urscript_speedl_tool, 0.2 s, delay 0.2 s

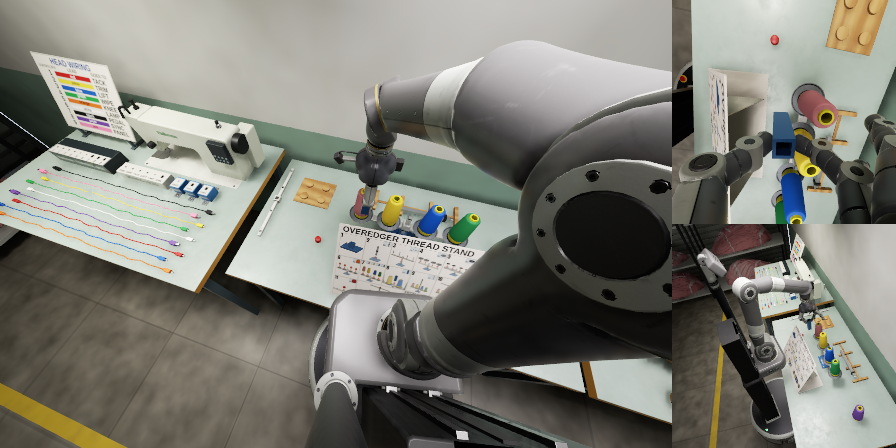R 97 526 417, 0 100 5, 18 -5 98, 19, tips 0 -23 175, 30 99 175, 0 19 177, -30 96 176. Base. Camera 1568, 0 86 51, 100 0 0

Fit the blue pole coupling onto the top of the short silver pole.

speedl(in_tool([-0.244, 0.036, -0.010, 0.00, 0.00, 0.16]), a=5)
rq_move(249)
set_thumb([0.000, 0.000, 0.000])
set_index([0.000, 0.000, 0.000])
set_middle([0.000, 0.005, 0.005])
set_ring([0.000, 0.000, 0.000])
set_base([0.000, 0.000, 0.00])
